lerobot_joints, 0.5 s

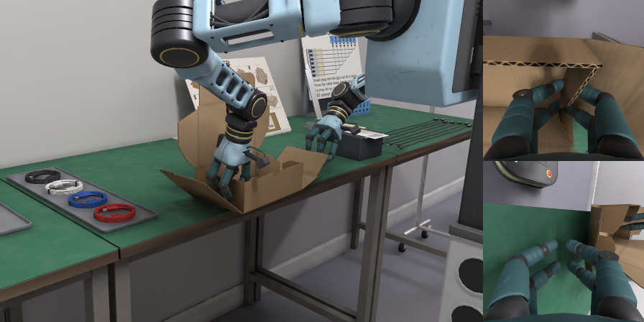R joints 65 53 -101 61 142 -63 -112, 482 -271 37, -5 69 -72, -5 72 70, 11, tips 19 -16 129, 19 12 129, -19 13 129, -19 -12 129. L joints 79 32 -115 102 56 -60 -1, 456 107 32, 25 0 -97, -8 100 -2, 0, tips 18 8 128, 19 -5 128, -19 -8 128, -19 5 127. Torso joints 761. Base. Camera -353 907 426, 66 -70 -27, -72 -69 3
{"right_j1.pos": 65.4, "right_j2.pos": 52.9, "right_j3.pos": -101.1, "right_j4.pos": 61.4, "right_j5.pos": 142.5, "right_j6.pos": -62.8, "right_j7.pos": -111.9, "right_grip.pos": 10, "right_thumb_x.pos": 18.5, "right_thumb_y.pos": -15.6, "right_thumb_z.pos": 129.5, "right_index_x.pos": 18.6, "right_index_y.pos": 11.6, "right_index_z.pos": 128.8, "right_middle_x.pos": -18.6, "right_middle_y.pos": 13.1, "right_middle_z.pos": 128.6, "right_ring_x.pos": -18.6, "right_ring_y.pos": -11.9, "right_ring_z.pos": 128.9, "left_j1.pos": 79.4, "left_j2.pos": 32.1, "left_j3.pos": -114.9, "left_j4.pos": 102.4, "left_j5.pos": 56.3, "left_j6.pos": -60.4, "left_j7.pos": -0.9, "left_grip.pos": 0, "left_thumb_x.pos": 18.0, "left_thumb_y.pos": 7.9, "left_thumb_z.pos": 127.8, "left_index_x.pos": 18.6, "left_index_y.pos": -5.3, "left_index_z.pos": 127.5, "left_middle_x.pos": -18.6, "left_middle_y.pos": -8.5, "left_middle_z.pos": 128.4, "left_ring_x.pos": -18.6, "left_ring_y.pos": 4.6, "left_ring_z.pos": 126.7, "t1.pos": 761.0, "forward.pos": 0.0, "left.pos": 0.0, "turn_left.pos": 0.0}

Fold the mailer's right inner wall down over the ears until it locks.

{"right_j1.pos": 68.7, "right_j2.pos": 54.9, "right_j3.pos": -102.0, "right_j4.pos": 71.7, "right_j5.pos": 137.9, "right_j6.pos": -57.8, "right_j7.pos": -103.2, "right_grip.pos": 22, "right_thumb_x.pos": 18.5, "right_thumb_y.pos": -20.1, "right_thumb_z.pos": 130.9, "right_index_x.pos": 18.6, "right_index_y.pos": 19.6, "right_index_z.pos": 131.1, "right_middle_x.pos": -18.6, "right_middle_y.pos": 19.6, "right_middle_z.pos": 130.9, "right_ring_x.pos": -18.6, "right_ring_y.pos": -19.8, "right_ring_z.pos": 131.2, "left_j1.pos": 79.0, "left_j2.pos": 32.0, "left_j3.pos": -115.2, "left_j4.pos": 102.4, "left_j5.pos": 55.1, "left_j6.pos": -60.6, "left_j7.pos": 0.2, "left_grip.pos": 0, "left_thumb_x.pos": 18.8, "left_thumb_y.pos": -8.7, "left_thumb_z.pos": 119.1, "left_index_x.pos": 18.6, "left_index_y.pos": 20.3, "left_index_z.pos": 110.7, "left_middle_x.pos": -18.6, "left_middle_y.pos": 20.5, "left_middle_z.pos": 109.4, "left_ring_x.pos": -18.6, "left_ring_y.pos": -20.4, "left_ring_z.pos": 109.7, "t1.pos": 760.8, "forward.pos": 0.0, "left.pos": 0.0, "turn_left.pos": 0.0}
